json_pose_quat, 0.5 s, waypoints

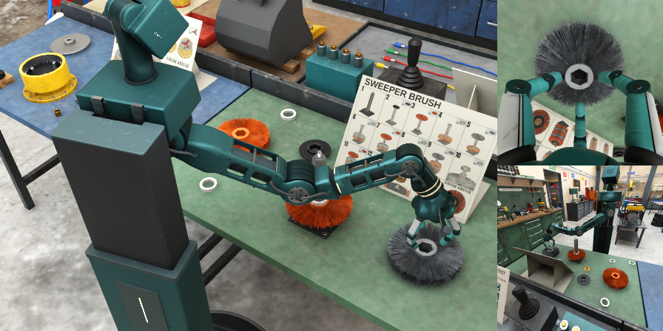R 238 -598 91, 0 0 -100, 7 100 0, 66, tips 0 -41 152, 36 21 153, -36 21 153. Base. Camera -794 -607 1217, 68 32 -66, 36 -93 -7
{"arm": {"position": [0.238, -0.598, 0.091], "rotation": [0.001, -0.036, -0.999, 0.000], "gripper": 0.066, "thumb": [0.000, -0.041, 0.152], "index": [0.036, 0.021, 0.153], "middle": [-0.036, 0.021, 0.153]}, "base": [0.000, 0.000, 0.000]}

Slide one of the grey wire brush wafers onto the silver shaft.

{"arm": {"position": [0.238, -0.600, 0.056], "gripper": 0.067, "thumb": [0.000, -0.041, 0.153]}}
